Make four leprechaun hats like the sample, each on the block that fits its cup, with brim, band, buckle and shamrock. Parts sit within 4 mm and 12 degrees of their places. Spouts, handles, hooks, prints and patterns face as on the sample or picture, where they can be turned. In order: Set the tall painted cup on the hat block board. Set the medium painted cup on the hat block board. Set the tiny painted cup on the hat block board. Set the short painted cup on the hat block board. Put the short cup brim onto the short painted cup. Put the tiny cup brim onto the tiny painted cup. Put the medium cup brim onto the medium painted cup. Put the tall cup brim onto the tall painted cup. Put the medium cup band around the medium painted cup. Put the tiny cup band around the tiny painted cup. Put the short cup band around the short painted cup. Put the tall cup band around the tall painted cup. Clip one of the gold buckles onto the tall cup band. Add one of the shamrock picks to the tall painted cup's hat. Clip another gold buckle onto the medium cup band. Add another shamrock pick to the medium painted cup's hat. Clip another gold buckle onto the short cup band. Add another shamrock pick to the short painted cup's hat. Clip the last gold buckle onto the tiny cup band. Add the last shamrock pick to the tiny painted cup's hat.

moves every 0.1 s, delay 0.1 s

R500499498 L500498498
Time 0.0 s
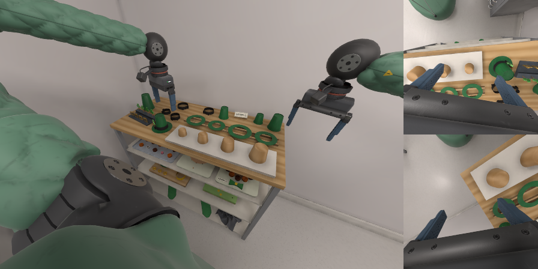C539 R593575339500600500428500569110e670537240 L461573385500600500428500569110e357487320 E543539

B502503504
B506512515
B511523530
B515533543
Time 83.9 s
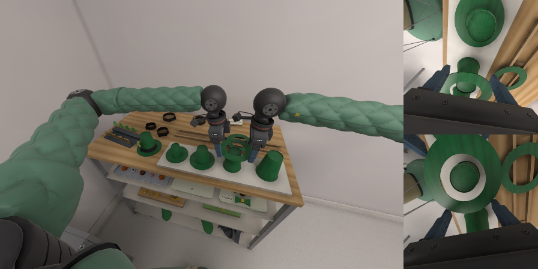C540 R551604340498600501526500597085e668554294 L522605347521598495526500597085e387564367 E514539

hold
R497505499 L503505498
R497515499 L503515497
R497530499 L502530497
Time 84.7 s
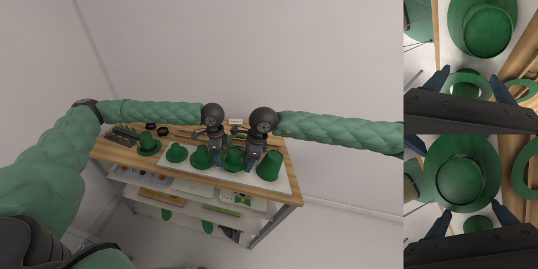C540 R550622340498600501526500596085e668563294 L522622347521598495526500597085e387573365 E514539

R497517499 L502516498e501509499
R497510499 L502510498
R497505500501499501504 L502505499500500499504
R498502499
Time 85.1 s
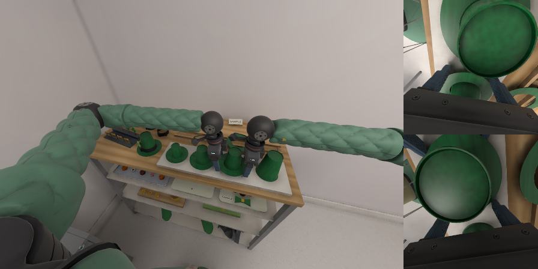C540 R550628340498600501526500596085e668567294 L522628347521598495526500597085e386577365 E514539

R500500499500500501513 L500500499500500499510
R502499499 L499499499
R502499498 L498499500
R501498498
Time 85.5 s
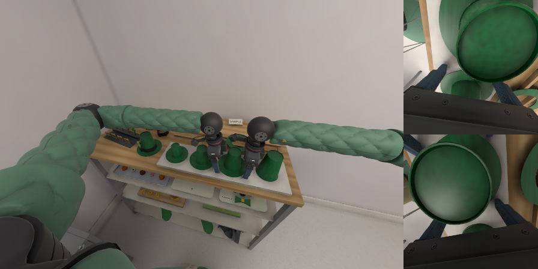C540 R551629340497600501526500597098e669567293 L522629347522597495526499597099e386577364 E514539

L499499499
hold
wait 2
R500493499 L500493499
R500486499 L500485499
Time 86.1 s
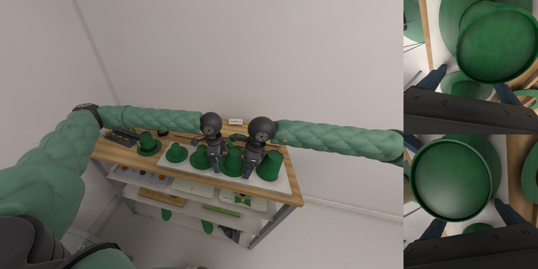C540 R551629339497600501526500597098e669567293 L522630347522597495526499597099e385578364 E514539

R500474500 L500474500
R500465502500500500492 L501465502500500500492
R502457506 L502458506
R505455510 L504455511
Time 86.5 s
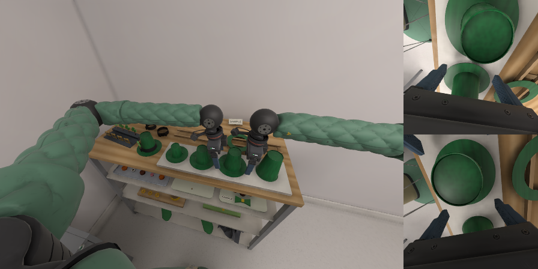C540 R551622340497600501526500597098e669563293 L522622347522597495526499597099e386573365 E514539

R510457519 L507457519
R514467526 L510466526
R518480534 L513480535
R520494539 L515494541
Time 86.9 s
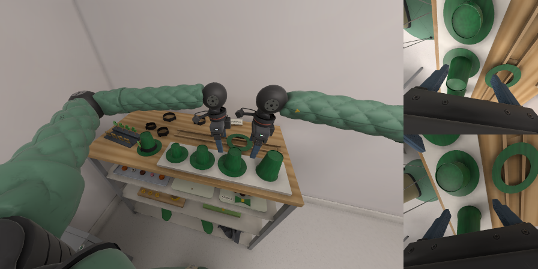C540 R555603348497600501526500597090e670555293 L525604356522597495526500597091e389565367 E514539

R522507544 L516507545
R522516545e496510505 L516516547e519509507
R521524542501499500500e496513507 L515524544e520511507
R519530538e495517507 L514530540e512509505
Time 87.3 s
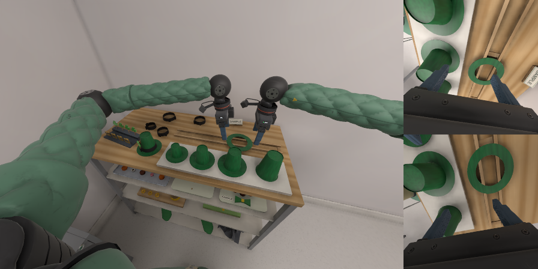C540 R564604365497600500526501597090e669556293 L531605374521597494526500597091e395565370 E514539

R515536530501500500500e495521508 L510535530e514520503
R511541521e495521506 L507540522
R506533510e495520505 L504534511
R502520503e496513504 L501521504
